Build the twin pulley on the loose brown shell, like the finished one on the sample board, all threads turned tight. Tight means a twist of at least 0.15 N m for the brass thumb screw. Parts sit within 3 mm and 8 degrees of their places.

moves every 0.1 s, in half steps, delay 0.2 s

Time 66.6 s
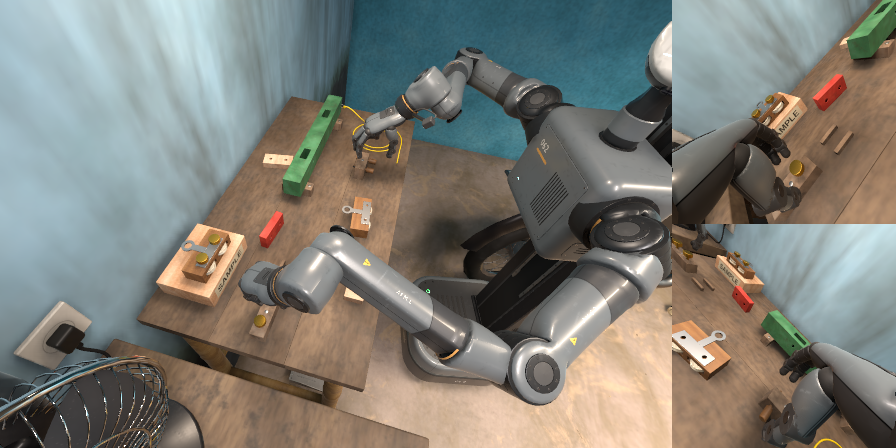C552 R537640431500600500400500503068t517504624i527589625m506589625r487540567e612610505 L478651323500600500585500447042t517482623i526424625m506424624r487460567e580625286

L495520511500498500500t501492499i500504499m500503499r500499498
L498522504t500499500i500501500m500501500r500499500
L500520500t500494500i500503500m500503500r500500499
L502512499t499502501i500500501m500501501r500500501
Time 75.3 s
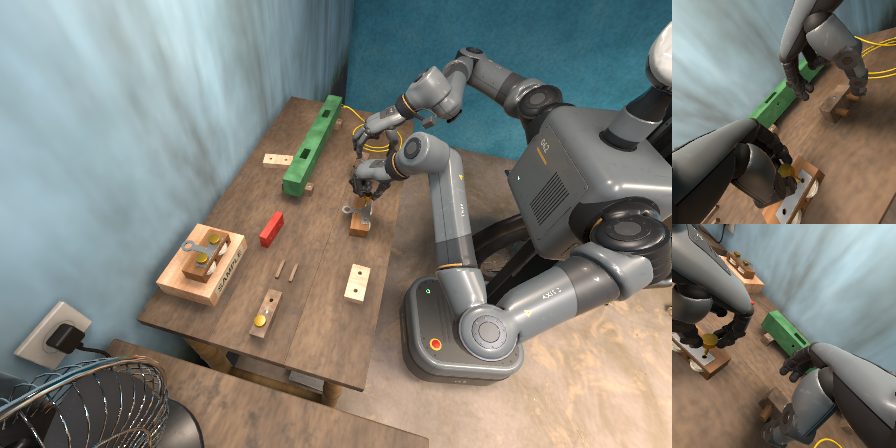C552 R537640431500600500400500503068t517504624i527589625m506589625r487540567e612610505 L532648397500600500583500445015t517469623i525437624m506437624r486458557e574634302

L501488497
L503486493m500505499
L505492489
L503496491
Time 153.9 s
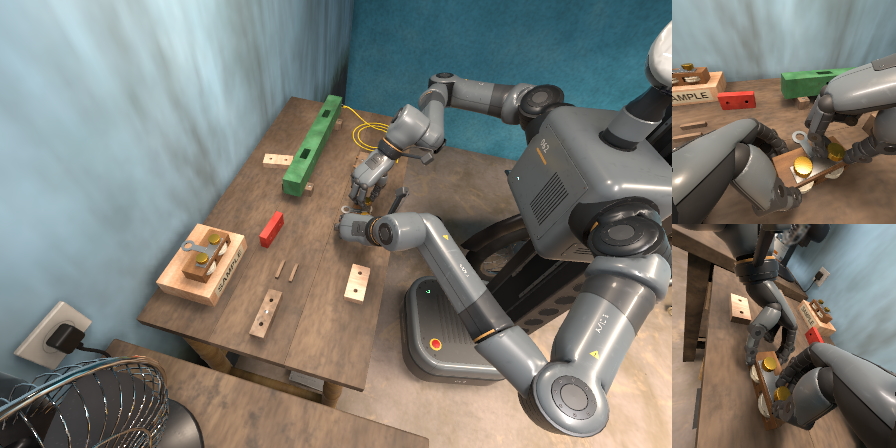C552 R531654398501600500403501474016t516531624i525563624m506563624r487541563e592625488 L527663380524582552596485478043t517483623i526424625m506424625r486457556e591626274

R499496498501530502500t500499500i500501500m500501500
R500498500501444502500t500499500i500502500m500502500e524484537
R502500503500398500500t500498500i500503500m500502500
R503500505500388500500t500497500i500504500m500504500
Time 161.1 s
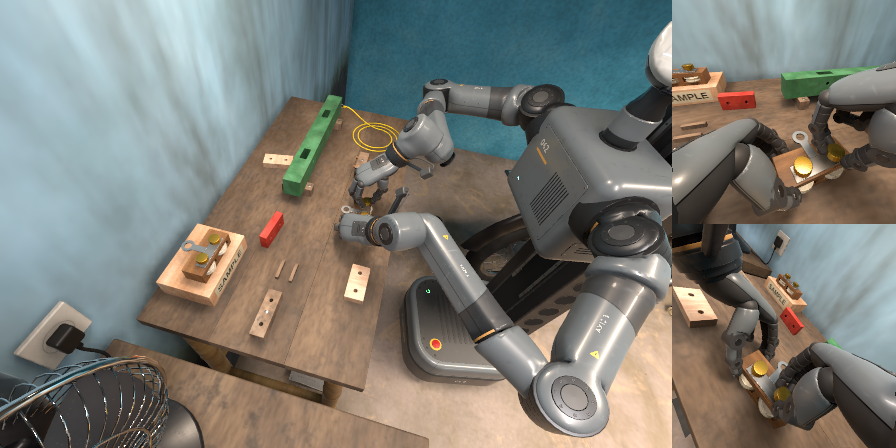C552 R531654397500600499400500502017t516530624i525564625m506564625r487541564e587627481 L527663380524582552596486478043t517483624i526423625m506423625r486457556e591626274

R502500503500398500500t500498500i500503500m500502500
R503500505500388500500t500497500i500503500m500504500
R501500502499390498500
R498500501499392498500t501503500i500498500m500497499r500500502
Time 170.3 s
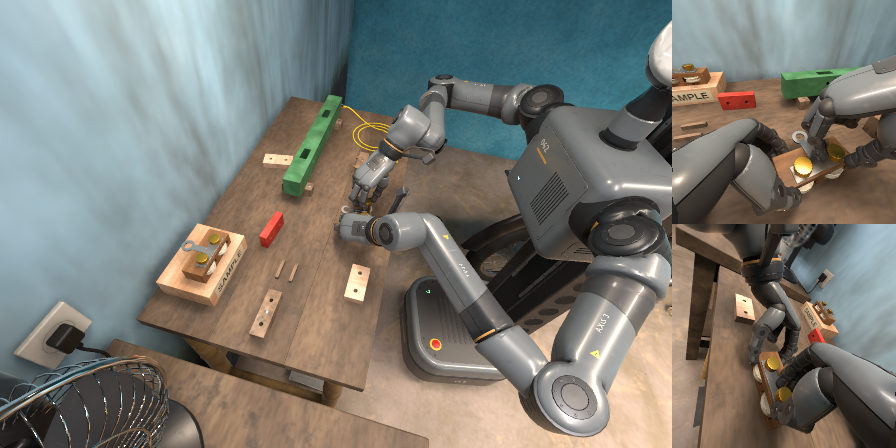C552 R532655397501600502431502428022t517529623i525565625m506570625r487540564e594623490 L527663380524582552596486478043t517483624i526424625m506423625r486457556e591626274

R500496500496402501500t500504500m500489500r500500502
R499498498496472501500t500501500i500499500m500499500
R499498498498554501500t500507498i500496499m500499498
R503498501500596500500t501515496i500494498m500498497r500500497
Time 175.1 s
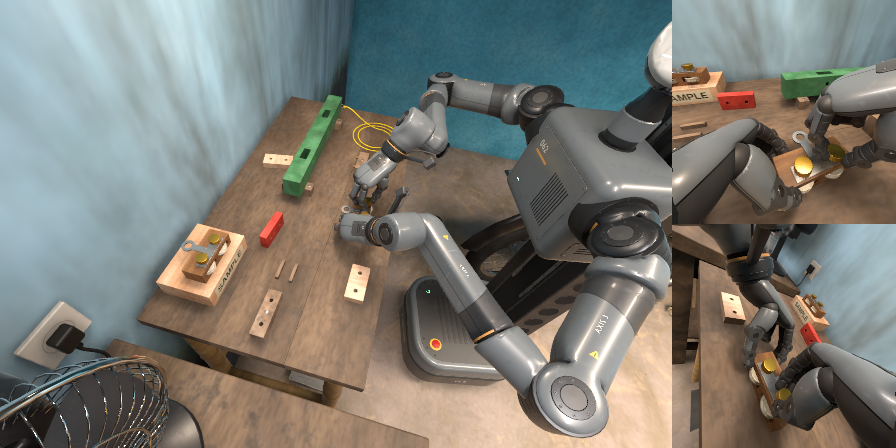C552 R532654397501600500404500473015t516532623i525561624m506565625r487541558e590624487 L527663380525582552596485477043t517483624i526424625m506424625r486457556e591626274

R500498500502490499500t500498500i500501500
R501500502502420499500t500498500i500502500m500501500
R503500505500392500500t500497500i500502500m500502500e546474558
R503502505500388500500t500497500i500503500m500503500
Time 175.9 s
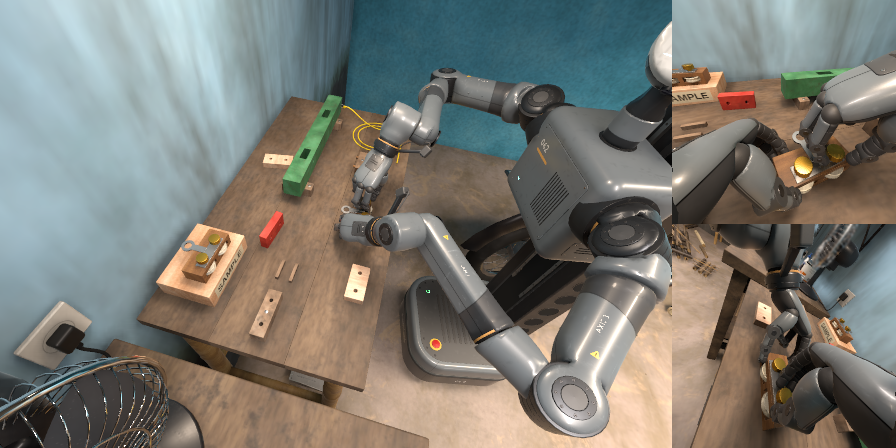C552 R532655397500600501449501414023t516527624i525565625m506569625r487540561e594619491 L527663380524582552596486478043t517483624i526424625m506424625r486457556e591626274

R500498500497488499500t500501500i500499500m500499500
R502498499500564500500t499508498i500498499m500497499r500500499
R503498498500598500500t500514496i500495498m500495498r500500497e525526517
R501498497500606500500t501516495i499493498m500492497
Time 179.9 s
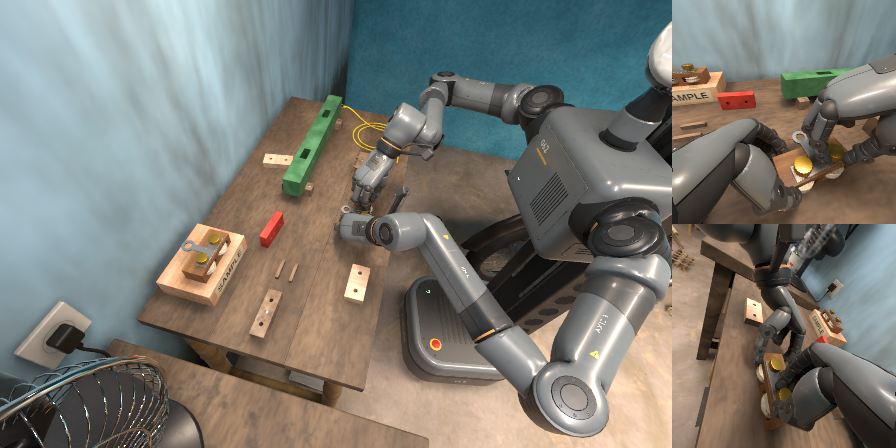C552 R532655397501600500408501460014t517533623i525561624m506566625r487541563e593624489 L527663380524582552596486478043t517483623i526424625m506423625r486457556e591626274

R498496501501586502500t500499500i500501500m500501500
R500498500501502502500t500498500i500501500m500502500
R501500502500424500500t500497500i500502500m500502500
R503500505499392498500t500497500i500502500m500503500
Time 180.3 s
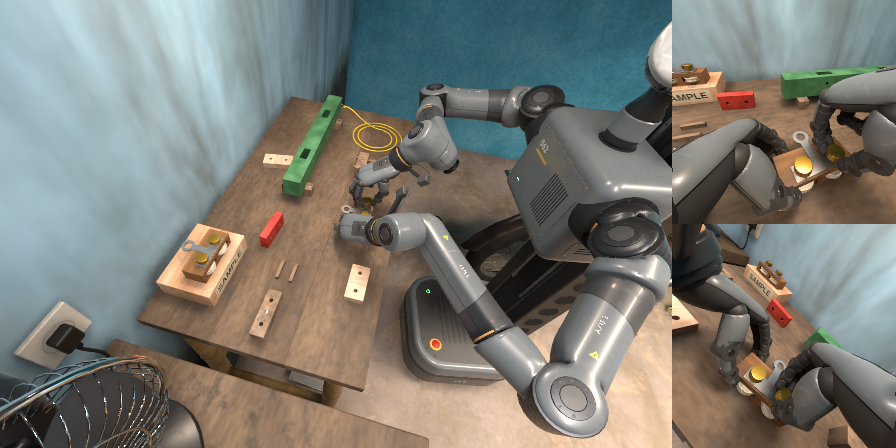C552 R532654396500600500401500489018t517531623i525563625m506568625r487541565e587628481 L527663380524582552596486477043t517483623i526424625m506423625r486457556e591626274

R502500503499388498500t499497500i500502500m500502500e536470548
R500500500497390499500t500499500i500501499m500499500
R498498501497390499500t500502501i500496500m500495500r500500502
R499498503496392501500t500504501m500490500
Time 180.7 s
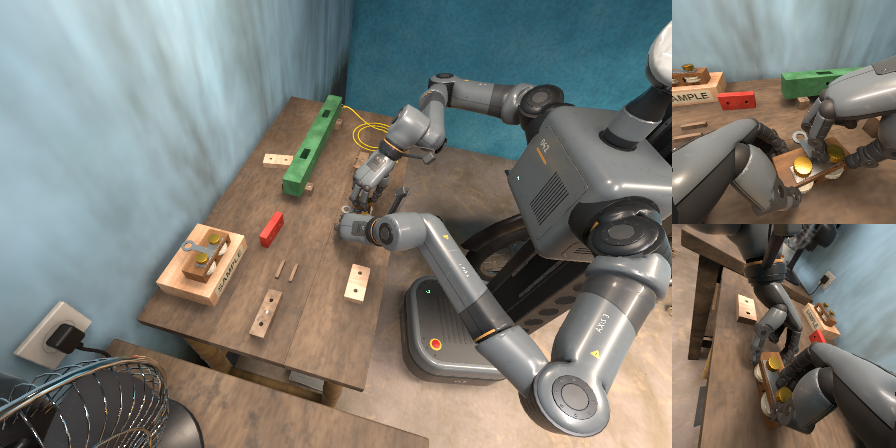C552 R532655397501600501440502420023t516528623i525565624m506569625r487541565e594622491 L527663380524582552596486478043t517483623i526424625m506423625r486457556e591626274

R500496500496406501500m500494499
R499496498497480499500t500503500i500499500m500500499 Li500513498m499514496
R501498497500560500500t501507498i500497499m500497498r500500499 Li500513498m499514496
R502500499500600500500t501514496i500494498m500495498r500500497e527524518 Li500513498m499514496
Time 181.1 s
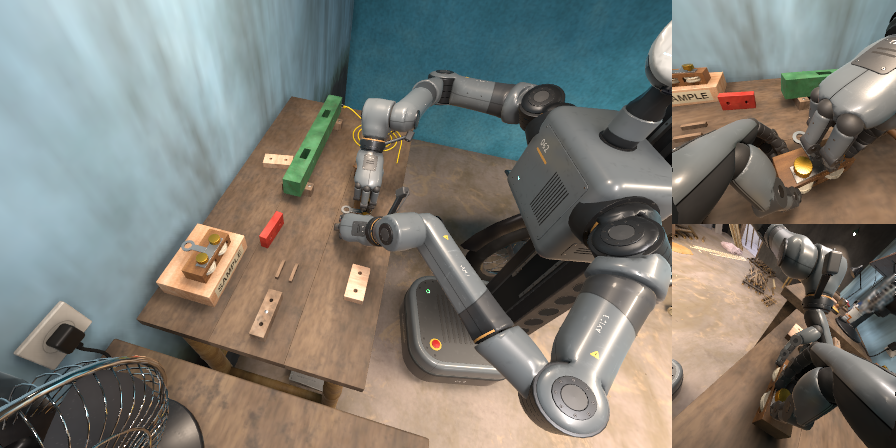C552 R532654398501600501471501404018t516529624i525562625m506565625r487541567e591620489 L527663380524582552596486478043t517483623i526424625m506423625r486457556e592626274

R501498497498610501500t502517494i499492497m500491497 Li500513498m499514496
R498498497499614503500t502515495r500500497 Li500513498m499514496
R498498497501612502500t501512496i499494498m500492497 Li500513498m499514496
R499498498501612502500t500504499i500498499m500497499r500500501 Li500513498m499514496
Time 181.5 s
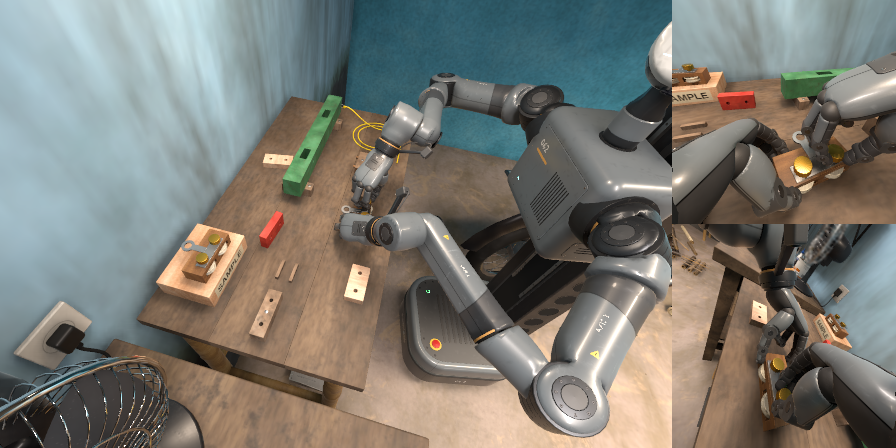C552 R532655397501600500411501455014t517533623i525560624m506566625r487541563e594625489 L527663380524582552596486478043t517483623i526424625m506423625r486457556e591626274

R498496501501602502500t500499500i500501500m500501500 Li500513498m499514496
R498496501501532502500t500498500i500501500m500501500 Li500513498m499514496
R501498502500446500500t500498500i500502500m500501500 Li500513498m499514496
R505500504500402500500t500497500i500502500m500502500 Li500513498m499514496
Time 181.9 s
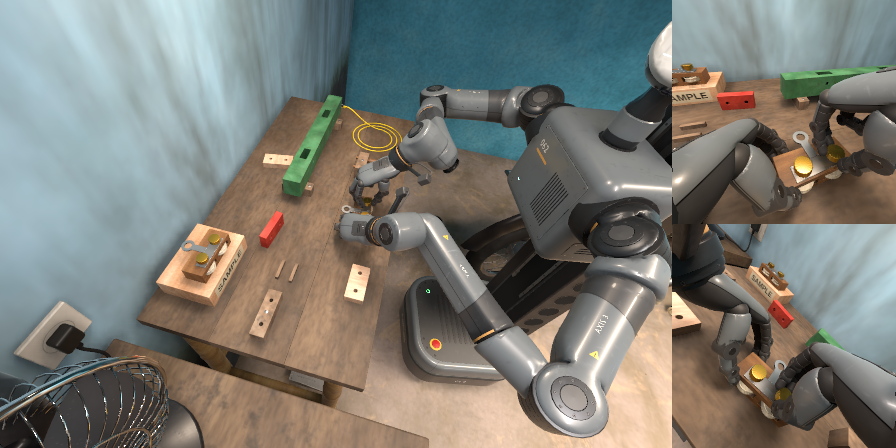C552 R532654397500600500400500502018t517531623i525562625m506567625r487541564e587629480 L527663380525582552596486477043t517483623i526424625m506423625r486457556e591626274

R503500505500392500500t500496500i500503500m500504500 Li500513498m499514496
R501500502500390500500i500502500 Li500513498m499514496
R499498498497390499500t500502500i500499500m500496499r500500502 Li500513498m499514496
R498498501497390499500t500505500i500499500m500489499 Li500513498m499514496
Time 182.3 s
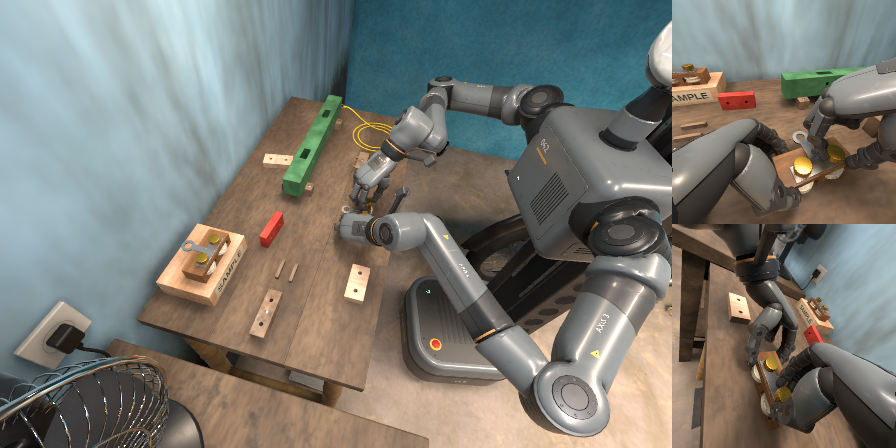C552 R532655398501600501426501433025t517527623i525566625m506571625r487541565e594625490 L527663380524582552596486478043t516483623i526424625m506423625r486457556e591626274

R498498501497394499500i500499500m500488500 Li500513498m499514496
R499496498496430501500t500504500m500501500 Li500513498m499514496
R501496497496472501500t500504499i500497500m500499499 Li500513498m499514496
Rt501512496i500494498m500497497r500500498 Li500512498m499514496
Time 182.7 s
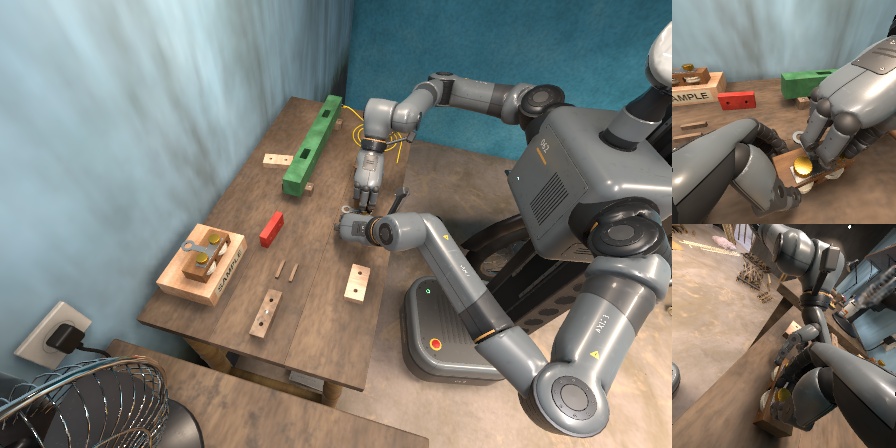C552 R532654397500600500486500401019t517529624i525565625m506563626r487541566e590622487 L527663380524582552596486478043t516483623i526424625m506423625r486457556e591626274

Rt501517495i499492498m500493497r500500497 Li500513498m499514496
R499500498500506500500t501517495i499493498m500492497 Li500513498m499514496
R499500498502542499500t501518494m500491496r500500497 Li500513498m499514496
R497500499503582501500t501519494i499493498m500490497r500500497 Li500513498m499514496
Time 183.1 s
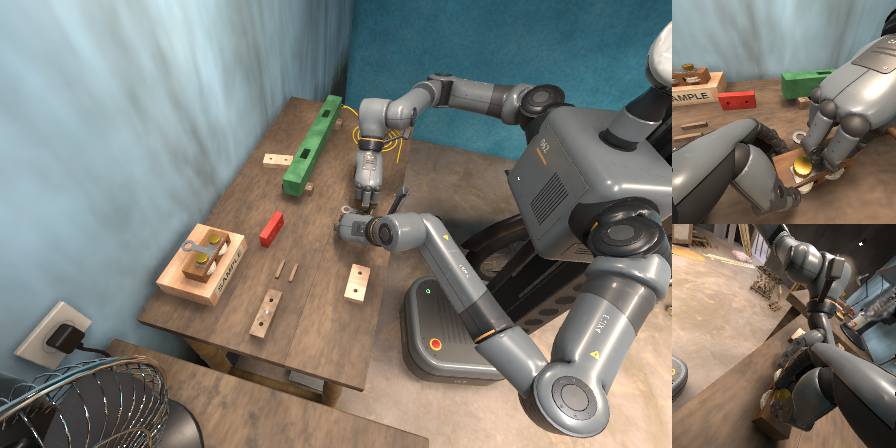C552 R532654398500600500484500401015t517531623i525560624m506564624r487541564e590622487 L527663380524582552596486478043t516483623i526424625m506423625r486457556e591626274

R499500498501604502500 Li500513498m499514496
R499500498500608500500t502519494m500490496r500500497 Li500513498m499514496
R499500498500608500500m500489496 Li500513498m499514496
R499500498501608502500t502515495i500495498m500491496 Li500513498m499514496
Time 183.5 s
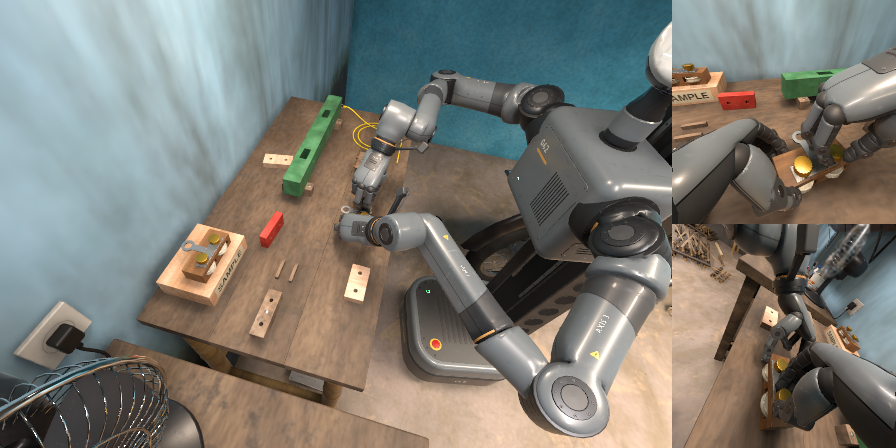C552 R532654397501600500421501439014t516532623i525560624m506565625r487541560e594622491 L527663380524582552596486478043t517483623i526423625m506423625r486457556e591626274

R497500499501608502500t501506499i500498500m500496499r500500501 Li500513498m499514496
R497498499501600502500t500499500i500501500m500501500 Li500513498m499514496
R498498501500528500500t500498500 Li500513498m499514496
R501500502500442500500t500498500i500501500m500501500 Li500513498m499514496
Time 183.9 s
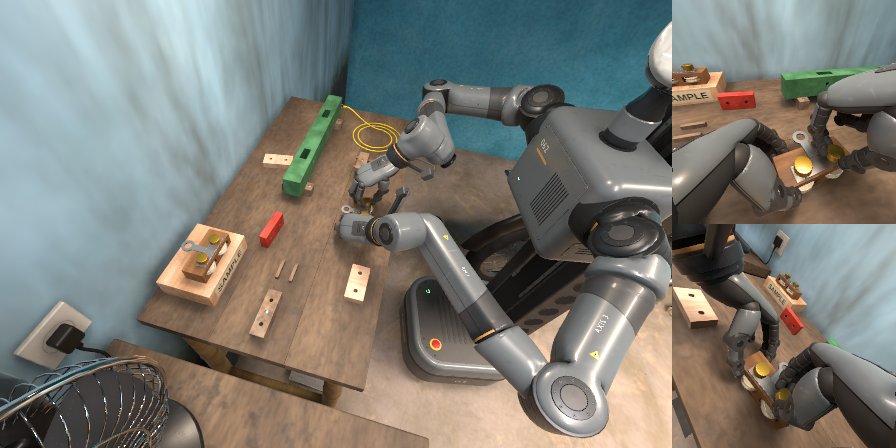C552 R531654397500600500400500503016t516531623i525562625m506566625r487541560e586628480 L527663380524582552596486478043t517483623i526423625m506423625r486457556e591626274

R503500505500398500500t500498500i500502500m500502500 Li500513498m499514496
R503500505500386500500t500497500i500503500m500504500 Li500513498m499514496
R501500502497388499500m500503500 Li500513498m499514496
R500500500497390499500t500502500i500499500m500497499r500499506 Li500513497m499514496
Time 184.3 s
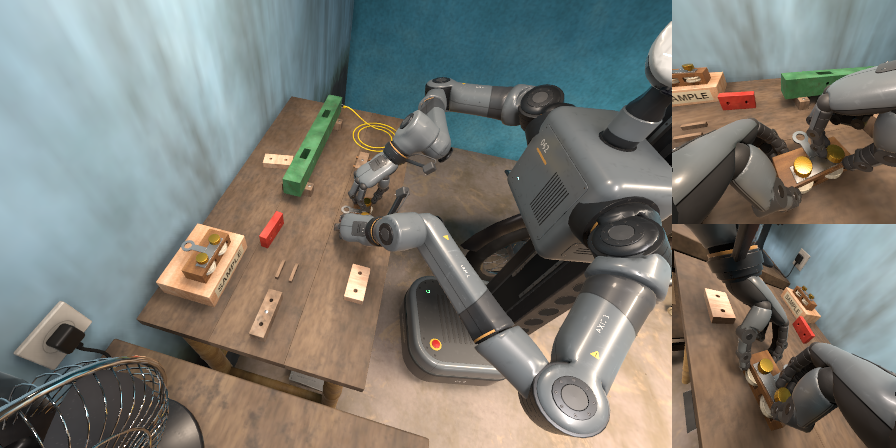C552 R532655398500600502421501438023t516528624i525565625m506569625r487541561e593624489 L527663380524582552596486478043t517483623i526424625m506423625r486457556e591626274

R498498501497392499500t500505500i500496500m500493499 Li500513497m499514496
R498498501497396499500r500500505 Li500513498m499514496
R499496498496456501500t501500500i500495500m500495500 Li500512498m499514496
R499498498497540499500t501505498i500498499m500499499 Li500512498m499514496
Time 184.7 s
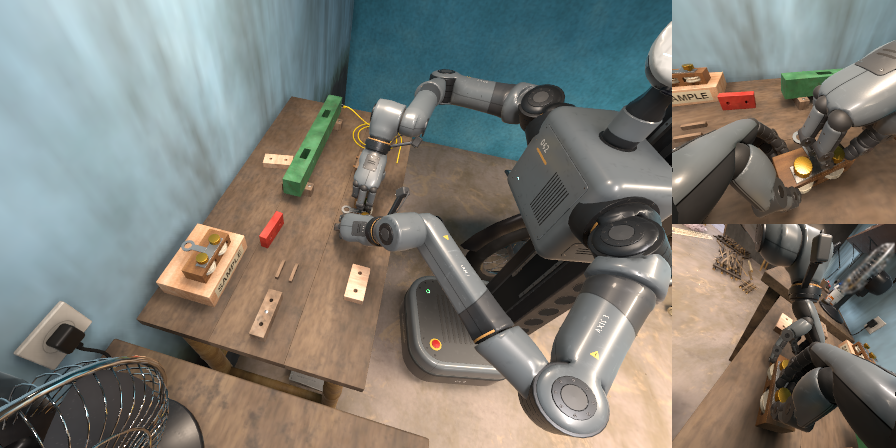C552 R532655398500600501483501401018t517529624i525563625m506565625r487540566e591621488 L527663380524582552596486478043t517483623i526424625m506423625r486457556e591626274

R502498499500592500500t501514496i500496498m500496498r500500497e524514518 Li500513498m499514496
R502498499500608500500t502521493i500493497m500493496e518534505 Li500513498m499514496
R499498496498612501500m500491496r500500497 Li500513498m499514496
R498498497499614503500t502517495r500500497 Li500513498m499514496
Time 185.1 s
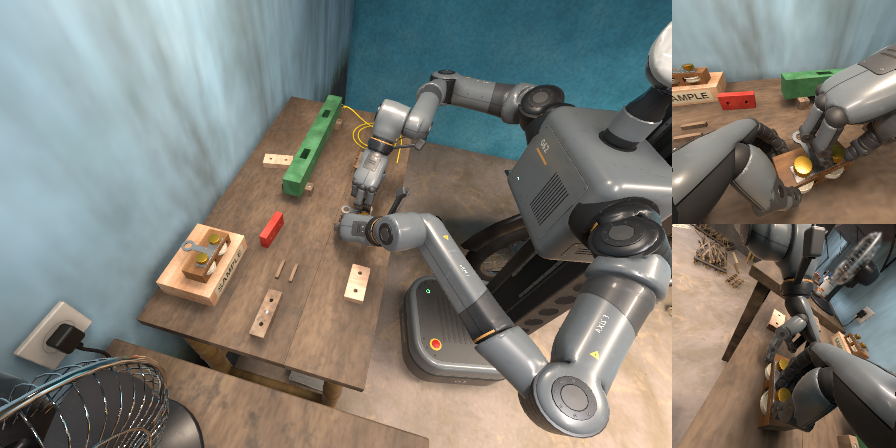C552 R532655398501600501434501425016t516532623i525562624m506565624r487540564e594624490 L527663380524582552596486478043t517483623i526423625m506423625r486457556e591626274

R498496497501614502500t501508498i500496499m500496499r500500499 Li500513498m499514496
R497496499501612502500t500499500i500501500m500500501r500500501 Li500513498m499514496
R497496499501554502500t500498500m500501500r500500502 Li500513498m499514496
R500498500501466502500t500498500i500501500m500501500 Li500513498m499514496
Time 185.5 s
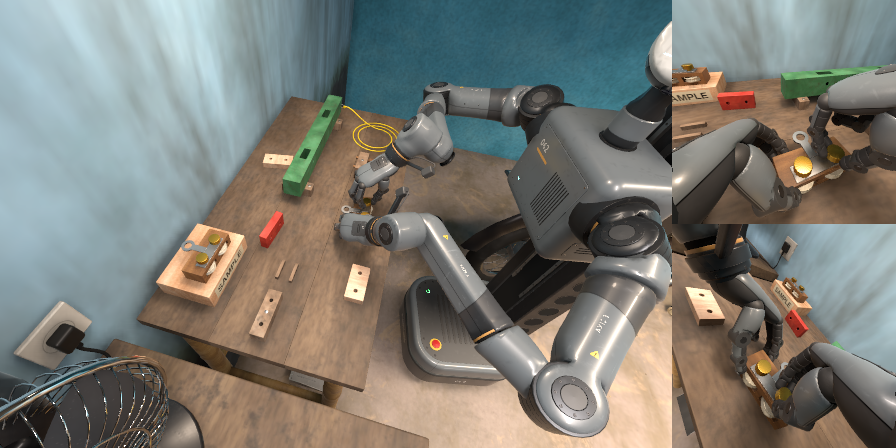C552 R532655397501600499400501504018t516531623i525563624m506566625r487540563e588630481 L527663380524582552596486477043t517483623i526424625m506423625r486457556e591626274

R504500502500408500500t500498500i500502500m500502499e540474560 Li500513498m499514496
R503498505500390500500t501499500i500501500m500500499r500500503 Li500513498m499514496
R501498502497388499500m500495500 Li500513498m499514496
R500500500497390499500t500499500i500501500m500496500 Li500513498m499514496
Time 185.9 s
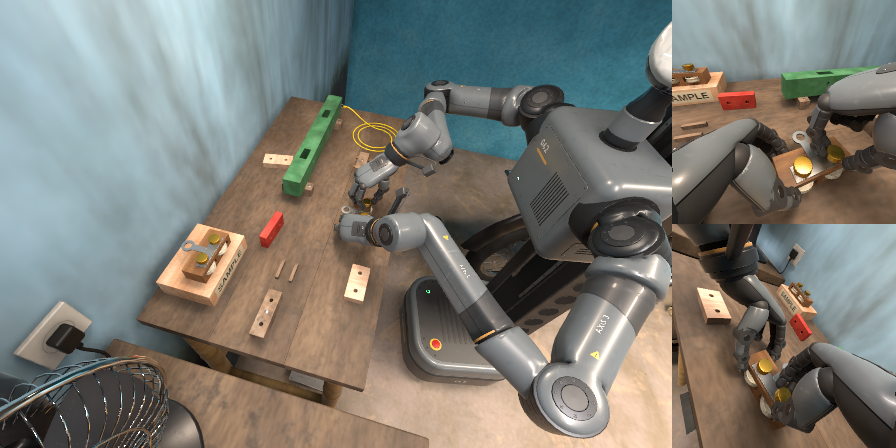C552 R532655397500600501412501452021t516529623i525565624m506568624r487540565e593626488 L527663380524582552596486478043t517483623i526424625m506423625r486457556e591626274

R500500500497392499500m500496500 Li500513498m499514496
R500498500497394499500t500504500i500498500m500499499 Li500513498m499514496
R500496500497426499500t501511498i500494499m500496498r500500497 Li500513498m499514496
R500498500498496501500t502518495i499491498m500493497 Li500513498m499514496
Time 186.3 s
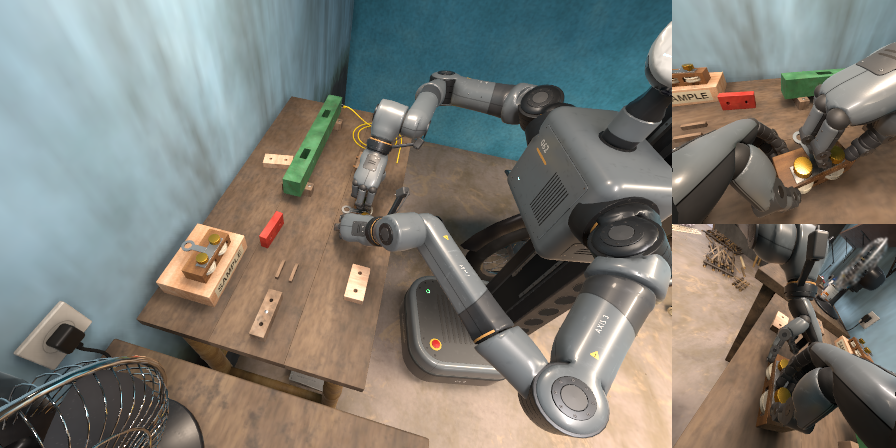C552 R532655398500600501474501404020t517528623i525566624m506564625r487540567e592622489 L527663380524582552596486478043t516483623i526424625m506423625r486457556e591626274

R499498498500550500500t501518494i499492498m500493497r500500497 Li500513498m499514496
R502498499500570500500t501519494i499493498m500491497r500500497 Li500513498m499514496
R501498497500572500500r500500497 Li500513498m499514496
R501500497501570502500m500490496r500500497 Li500513498m499514496
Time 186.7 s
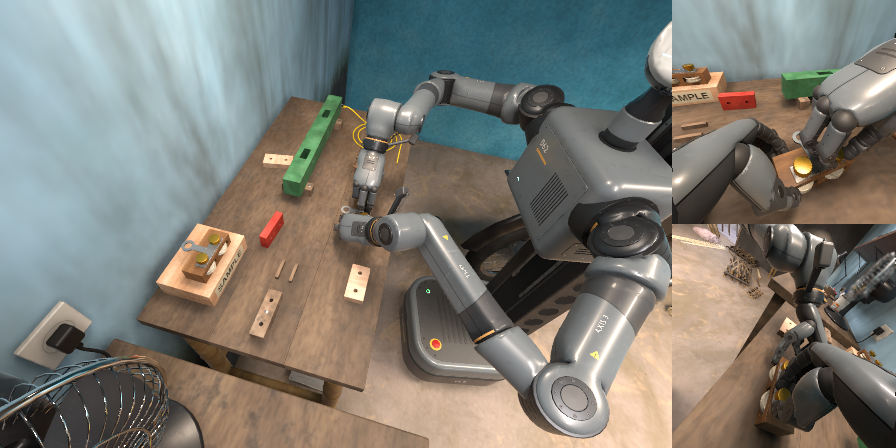C552 R532655397501600500449500414015t516532623i525561624m506565624r487540563e593621491 L527663380524582552596486478043t517483623i526423625m506423625r486457556e591626274

R499500498501570502500r500500497 Li500513498m499514496
R499498498500572500500t503517494 Li500513498m499514496
R499498498500572500500r500501497 Li500513498m499514496
R500498500500572500500 Li500513498m499514496
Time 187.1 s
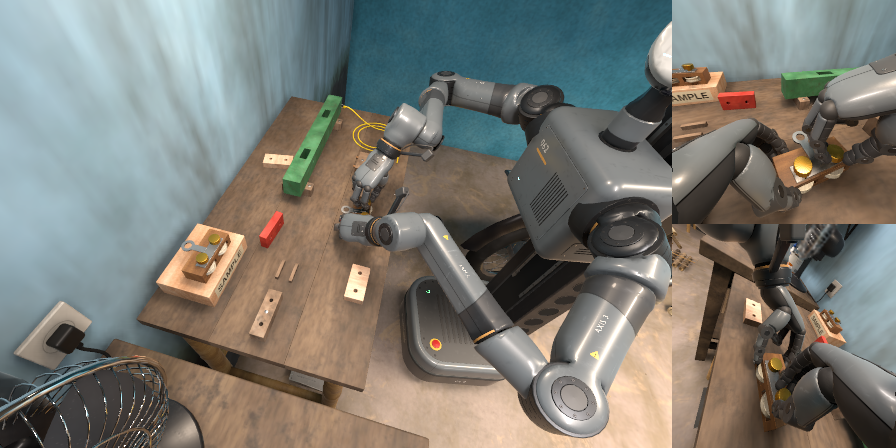C552 R532655397501600500416500445015t516532623i525561624m506565624r487540560e593624490 L527663380524582552596486478043t517483623i526423625m506423625r486457556e591626274

R500498500501572502500t501509497i500496499m500494498r500500499 Li500513498m499514496
R499498498501570502500t500501500i500499500m500499500r500499501 Li500513498m499514496
R500498500500536500500t499499500i500501500m500501500r500499502 Li500513498m499514496
R501500502500468500500t500498500i500501500m500501500 Li500513498m499514496
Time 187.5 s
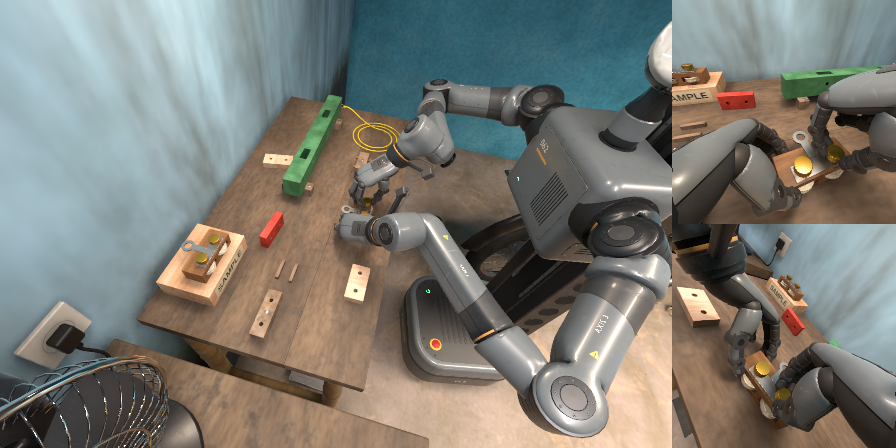C552 R532655397500600500400500499017t516531623i525562624m506566625r487540558e587627482 L527663380524582552596486477043t517483623i526424625m506423625r486457556e591626274

R502500503500414500500t500498500i500502500m500502500 Li500513498m499514496
R502500503499394498500t500498500i500502500m500503500 Li500513498m499514496
R501500502499392498500t501506499i500497499m500496499r500500507 Li500513498m499514496
R500500500497392499500t501513497i499493498m500492497r500500504 Lt504474494i500513498m499514496
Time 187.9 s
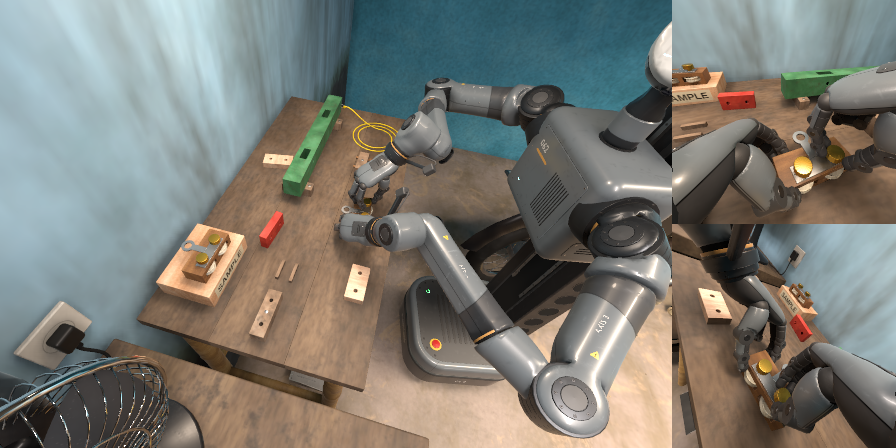C552 R532655397501600501418501443021t516529623i525564624m506568625r487540560e593625489 L527663380524582552596486478043t516483623i526424625m506423625r486457556e591626274

R500498500497392499500t502520494i499490497m500489496r500501500 Li500513498m499514496
R499498503497392499500r500500497 Li500513498m499514496
R500498500496424501500r500500497 Li500513498m499514496
R499496496496494501500r500500497 Li500513498m499514496
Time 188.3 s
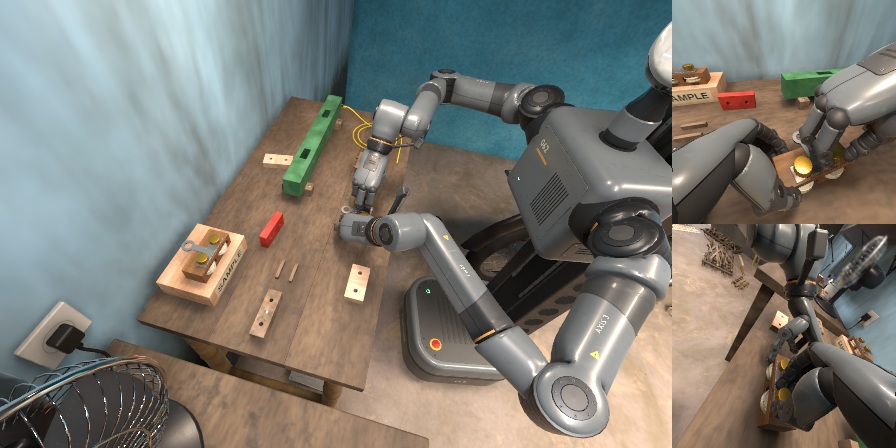C552 R532655398500600501480501402015t517532623i525561624m506565624r487540561e592621489 L527663380524582552596486478043t517483623i526424625m506424625r486457556e591626274

R502498496498548501500 Li500513498m499514496
R502498496500568500500r500501497 Li500513498m499514496
R501498497500572500500 Li500513498m499514496
R499498496498572501500 Li500513498m499514496
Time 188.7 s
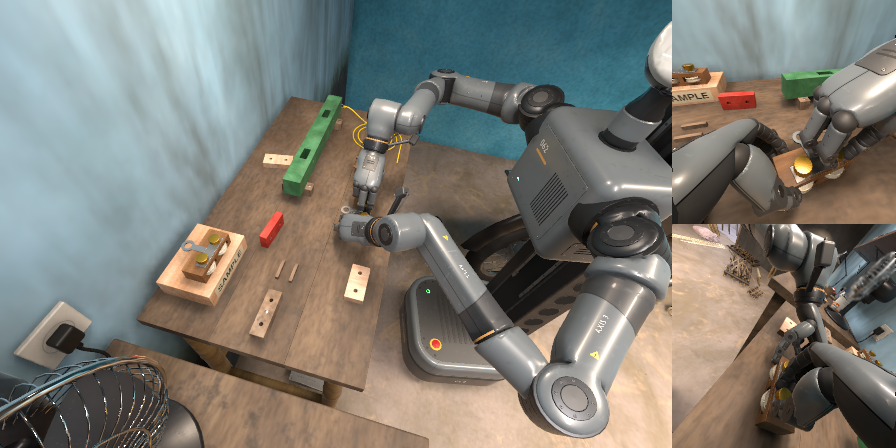C552 R532655398500600501455501411015t517532623i525561624m506565624r487541559e593620491 L527663380524582552596486478043t517483623i526424625m506424625r486457556e591626274

R499498498498570501500r500501499 Li500513498m499514496
R501498497498570501500 Li500513498m499514496
R499498498501572502500 Lt502474494i500513498m499514496
R499498498501572502500 Li500513498m499514496
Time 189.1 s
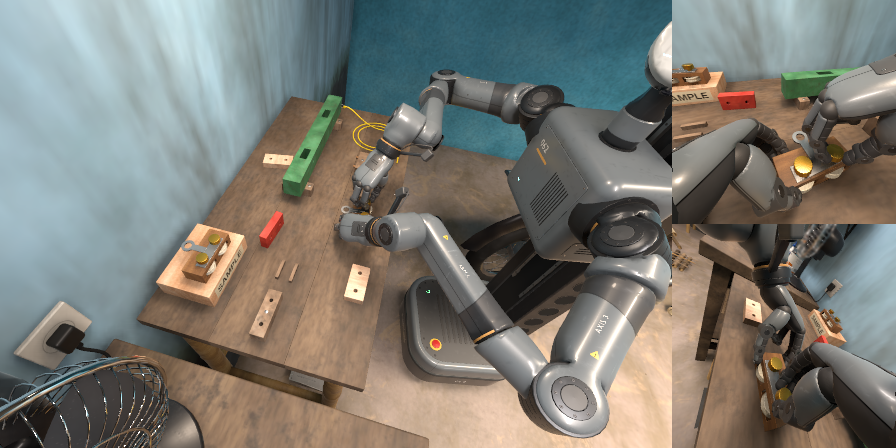C552 R532655397500600500413500451015t516533623i525561624m506566624r487542557e594623490 L527663380524582552596486478043t517483623i526424625m506424625r486457556e591626274

R499498498500572500500t501509497i500496499m500494498e468508463 Li500513498m499514496
R500496500500570500500t501501500i500499500m500499500 Li500513498m499514496
Rt501499500i500501500m500501500 Li500513498m499514496
R501500502500470500500t501498500i500502500 Li500513498m499514496
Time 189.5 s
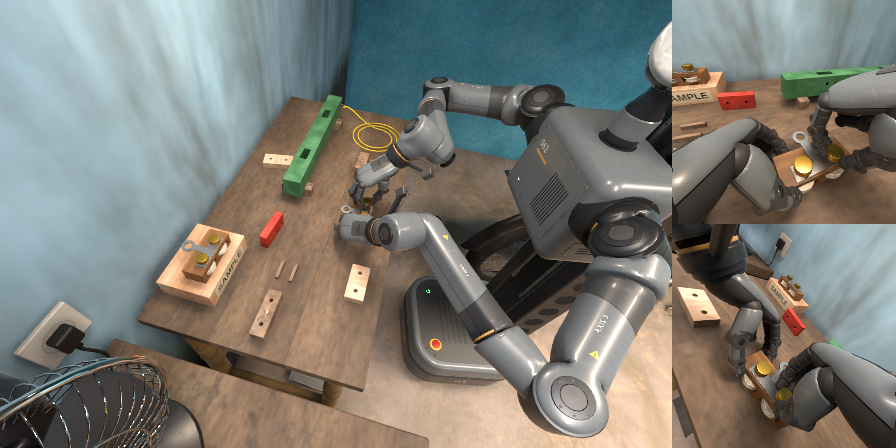C552 R532655397500600500400500495016t515532623i525562624m506567625r487542557e587625483 L527663380525582552596486477043t517483623i526423625m506424625r486457556e591626274

R501500502500430500500t500498500i500502500m500501499 Li500513498m499514496
R502500503500438500500t500498500i500502500m500502500 Li500513498m499514496
R501500502498456501500m500502500 Li500513498m499514496
R499500498498464501500m500501500 Li500513498m499514496
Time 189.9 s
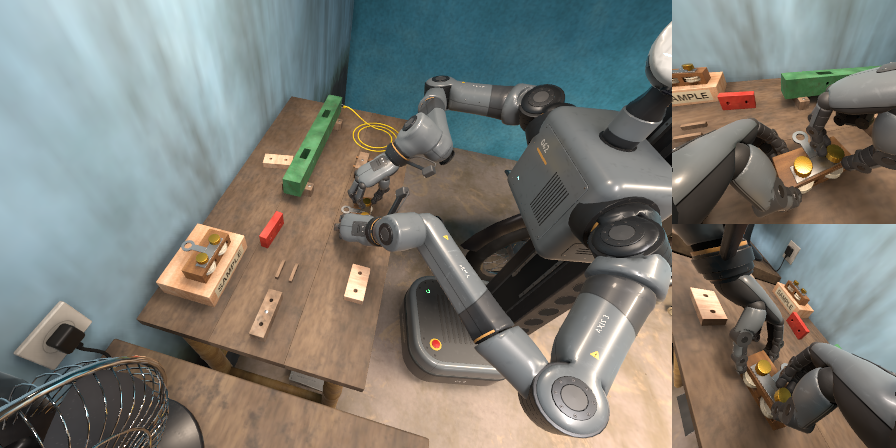C552 R532654397500600500407500462021t516529623i525565624m506569624r487542557e591624488 L527663380524582552596486478043t517483623i526424625m506423625r486457556e591626274

R500500500499464498500t500498500i500501500m500499500r500499502 Li500513498m499514496
R501500502499464498500 Li500513498m499514496
R501500502500454500500t501503500i500497500m500495500r500498510 Li500513498m499514496
R500500500500426500500m500490500 Li500513498m499514496
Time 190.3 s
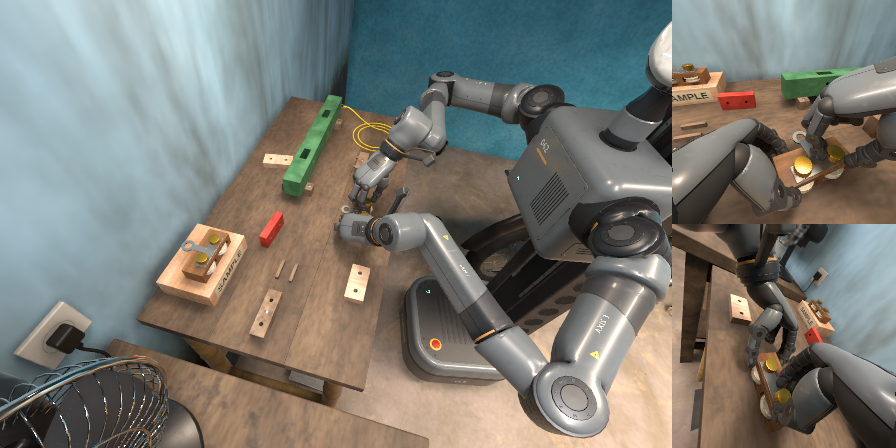C552 R532654397500600500421500438023t516527623i525565624m506568625r487541559e594622491 L527663380524582552596486478043t517483623i526424625m506423625r486457556e591626274

R500500500499406498500t501503501m500495500 Li500513498m499514496
R499500503499398498500t500498501i500497501m500501500 Li500513498m499514496
R500498500498416501500i500497500 Li500513498m499514496
R502498499498456501500t500503499i500499500m500497499 Li500513498m499514496
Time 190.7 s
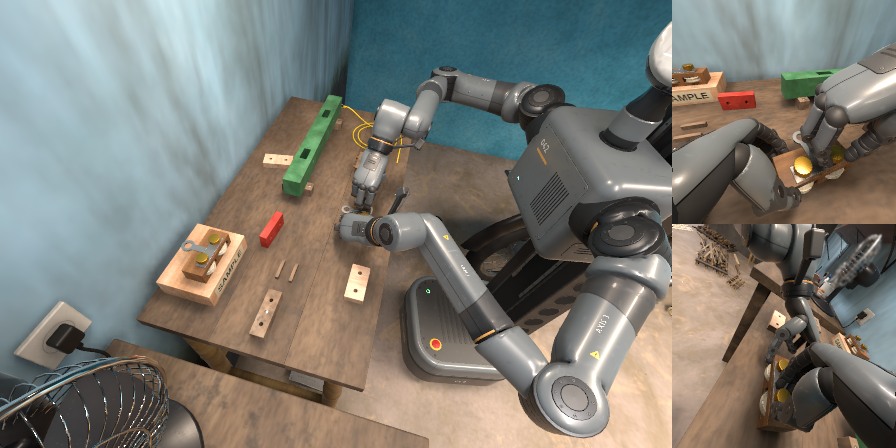C552 R532654398500600500477500403019t517528624i525563625m506565625r487540567e592619490 L527663380524582552596486478043t517483623i526424625m506423625r486457556e591626274

R502498499500486500500t501512497i500497498m500492498r500500498 Li500513498m499514496
R500500500t501519495i500495498m500489497r500500497 Li500513498m499514496
Rt501513497i500497499m500493498 Li500513498m499514496
Rt500513496i500497499m500493497r500500497 Li500513498m499514496
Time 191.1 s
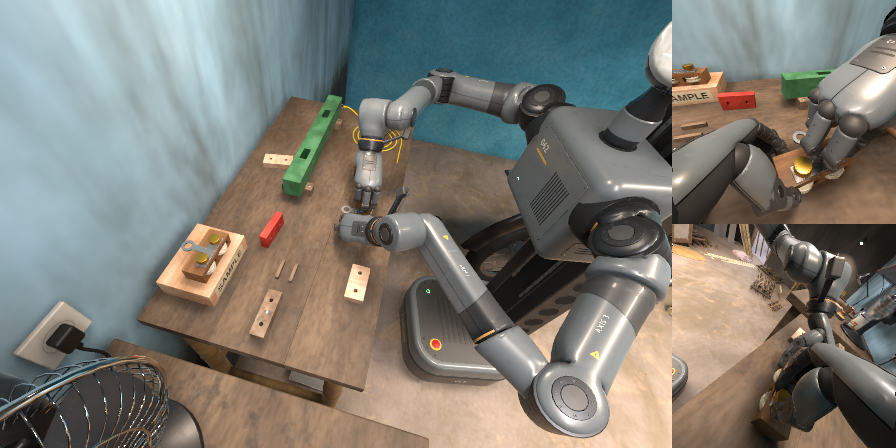C552 R532654397500600500489500401015t517530624i525560624m506563625r487540565e590619488 L527663380524582552596486478043t517483623i526424625m506423625r486457556e591626274

R500500500500514500500t501515495i500496498m500491496r500500497 Li500513498m499514496
R497500499500540500500t501514496i500497499m500492497r500500497 Li500513497m499514496
R497500499500562500500r500500497 Li500513497m499514496
R497500499500570500500m500491497r500500497 Li500513498m499514496
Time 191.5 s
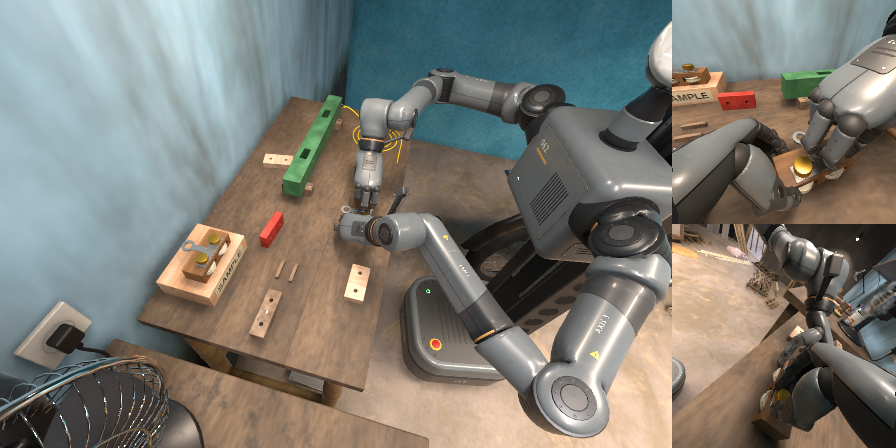C552 R532654397500600500470500405015t516530623i525560623m506564625r487540561e591619489 L527663380524582552596486478043t517483623i526423625m506423625r486457556e591626274

R499500498500570500500t503516495i500496499m500490496 Li500513498m499514496
R499500498500568500500t504518494i500495498m500488495r500501498 Li500513498m499514496
R500500500500568500500t505519494r500501498 Li500513498m499514496
R500500500500500500500t506519494 L500500500i500513498m499514496
